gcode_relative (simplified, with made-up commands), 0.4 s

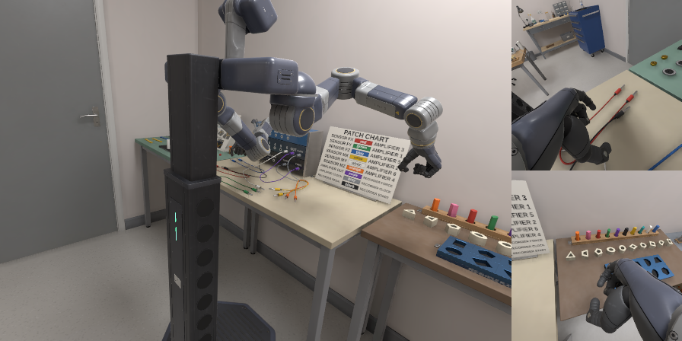R 419 -439 249, 11 42 -90, 81 -57 -17, 11, tips 17 29 106, 17 66 107, 6 43 74, -10 40 66, -22 39 60. L 437 454 104, 5 40 -92, 98 -21 -4, 44, tips 15 -6 120, 15 -88 122, 6 -43 74, -10 -40 66, -22 -39 59. Base. Camera -515 -715 496, 65 70 -30, 74 -67 6

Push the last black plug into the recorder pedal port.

T1 G91 G1 X0.0 Y0.8 Z0.3 A0.0 B0.0 C0.0 S10.9
T2 G91 G1 X-30.8 Y44.1 Z-48.6 A-0.1 B-2.0 C11.8 S44.1
